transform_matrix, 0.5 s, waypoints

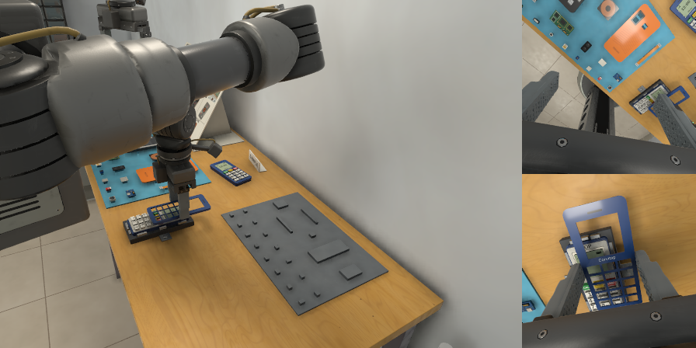R 346 -12 915, 1 3 -100, -19 -98 -3, 60. L 381 264 1172, 0 0 -100, 39 -92 0, 110. Base. Camera 48 -606 1384, 58 64 -51, 76 -65 5
right matrix: 0.982 -0.187 0.014 0.346 -0.187 -0.982 0.027 -0.012 0.009 -0.029 -1.000 0.915; gripper: 0.060
left matrix: 0.923 0.386 -0.003 0.381 0.386 -0.923 0.002 0.264 -0.002 -0.003 -1.000 1.172; gripper: 0.110
base: 0.000 0.000 0.000

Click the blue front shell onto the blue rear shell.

right matrix: 0.984 -0.178 0.002 0.308 -0.178 -0.984 0.012 0.022 -0.001 -0.012 -1.000 0.901; gripper: 0.051
left matrix: 0.923 0.386 -0.002 0.381 0.386 -0.923 0.002 0.264 -0.001 -0.002 -1.000 1.173
